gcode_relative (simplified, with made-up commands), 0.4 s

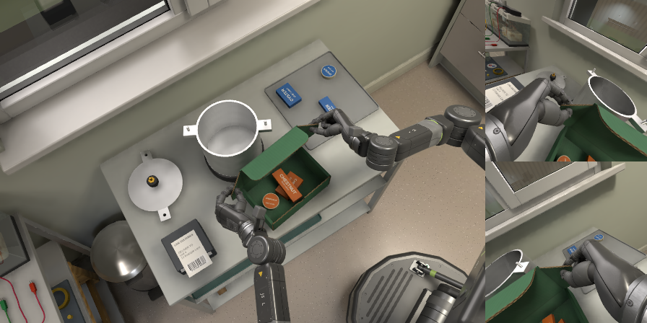R 622 -158 185, 76 40 -52, 47 -88 0, 0, tips 14 41 123, 16 53 126, 6 44 70, -10 40 62, -21 39 57. L 697 122 183, 44 -73 -52, -86 -51 -1, 0, tips 14 -41 123, 23 -52 124, 6 -55 125, -10 -40 62, -21 -40 56. Base. Camera 366 349 1294, 30 -26 -92, -81 -58 -10

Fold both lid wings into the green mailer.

T1 G91 G1 X-8.5 Y27.5 Z-1.9 A3.5 B-6.7 C-8.8 S0.1
T1 M100 (index) -0.1 -0.6 -1.0
T1 M100 (middle) 0.0 0.1 -2.7
T1 M100 (ring) 0.1 -0.1 -2.6
T1 M100 (little) -0.5 0.5 -2.8
T2 G91 G1 X-21.0 Y-20.3 Z-0.4 A-6.9 B-4.0 C9.2 S0.4
T2 M100 (index) 0.1 1.7 -0.6
T2 M100 (middle) -0.3 -1.9 1.4
T2 M100 (ring) 0.1 -0.5 -2.9
T2 M100 (little) -0.4 0.0 -2.5
